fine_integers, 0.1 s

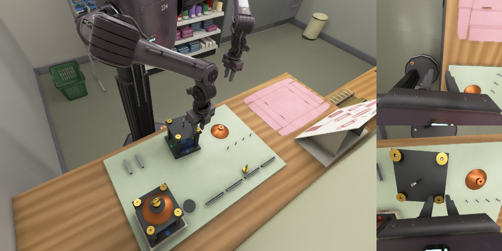R 450 -100 163, -1 0 -100, 26 97 0, 30. L 356 297 161, 0 0 -100, 94 -34 0, 29. Base. Camera 712 -542 818, -36 51 -78, 77 64 6
45048,-9989,16300,-4055,-31090,-20,3005,35602,29728,16077,25717,18044,12,2940,0,0,0

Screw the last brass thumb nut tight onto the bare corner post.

45046,-10078,16240,3721,-31119,18,3005,35604,29700,16089,25715,18043,10,2940,1,-1,5
